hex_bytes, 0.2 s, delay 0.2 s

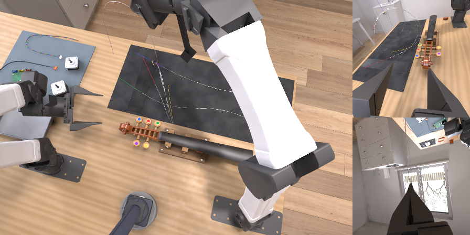R -86 407 377, -77 40 50, -52 5 -85, 0. L -224 653 252, 93 35 8, -5 37 -93, 75. Camera 758, 0 94 33, 100 0 0

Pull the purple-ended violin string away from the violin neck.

800800800800800800FFF800800800800800800000
